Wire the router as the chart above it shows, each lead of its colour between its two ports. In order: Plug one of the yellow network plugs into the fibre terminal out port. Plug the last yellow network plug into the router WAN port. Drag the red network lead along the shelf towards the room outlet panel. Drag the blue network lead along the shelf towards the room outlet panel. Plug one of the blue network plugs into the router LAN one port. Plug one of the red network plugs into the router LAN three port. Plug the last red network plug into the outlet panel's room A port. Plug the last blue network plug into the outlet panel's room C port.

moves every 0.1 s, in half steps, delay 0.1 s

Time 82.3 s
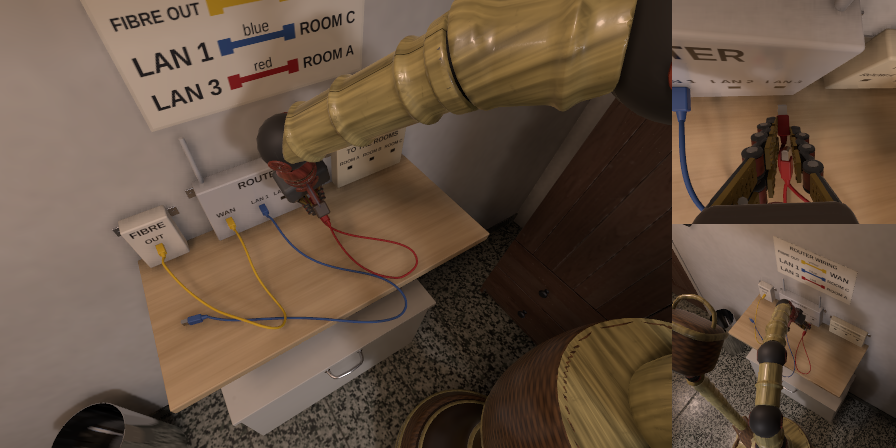C550 R489636382508591541585472544014e559518306

R496494512493500507500
R491490523486498512500
R490490525489498512500
R495494518
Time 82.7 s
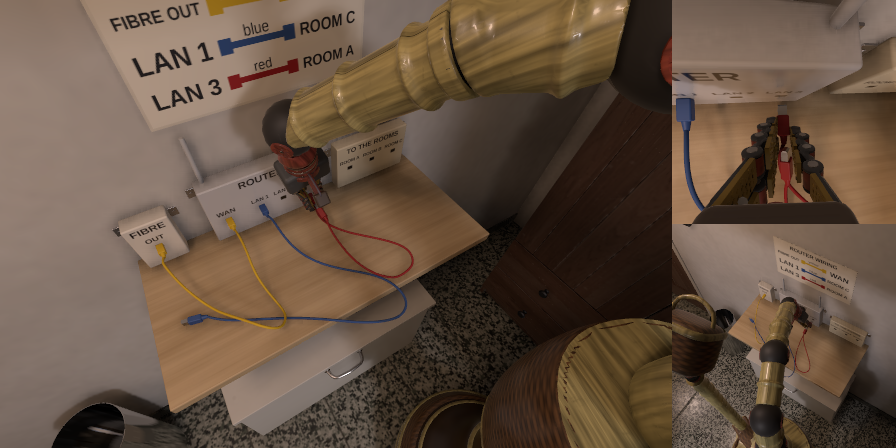C550 R487636386502594534586481547014e560518309

R495498511
R497500508
R497500508
R497498510
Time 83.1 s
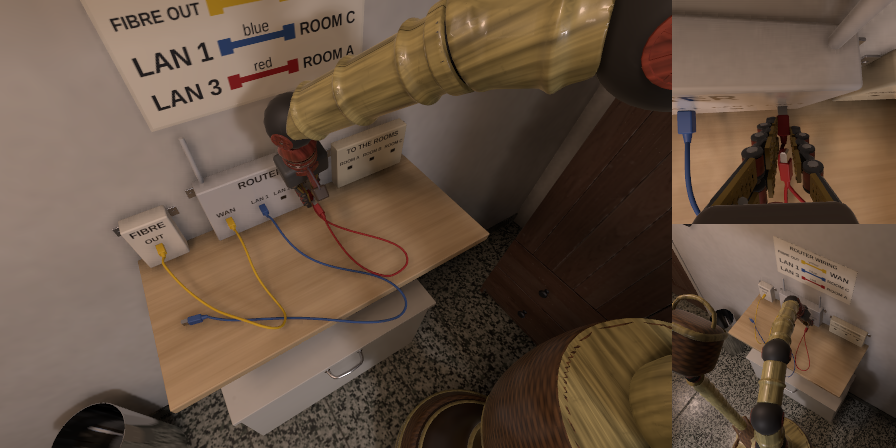C550 R486636388501594535586481547014e559519311

R499498509
hold
hold
hold
